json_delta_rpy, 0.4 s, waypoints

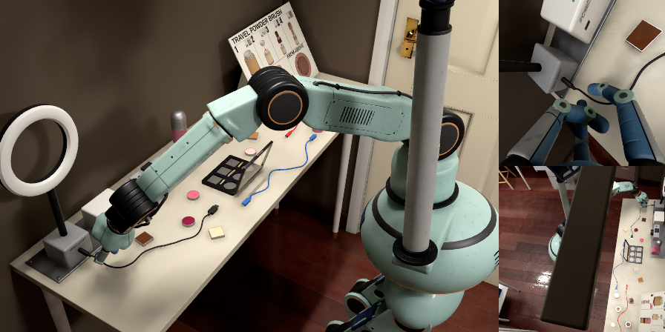R 544 488 203, 56 -3 -82, -82 4 -57, 28, tips 0 28 103, 17 9 146, -17 9 146. Base. Camera -201 1034 1084, 42 -68 -60, -85 -53 0

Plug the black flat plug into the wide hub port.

{"arm": {"position": {"x": -36.7, "y": -76.8, "z": 6.2}, "rotation": {"roll": 0.0, "pitch": 3.8, "yaw": -28.3}, "thumb": {"thumb_x": 0.0, "thumb_y": 0.1, "thumb_z": -0.1}, "index": {"index_x": 0.2, "index_y": 0.1, "index_z": 0.1}, "middle": {"middle_x": 0.2, "middle_y": 0.0, "middle_z": 0.0}}, "base": {"forward": 0.1, "left": 0.0, "turn_left": 0.0}}
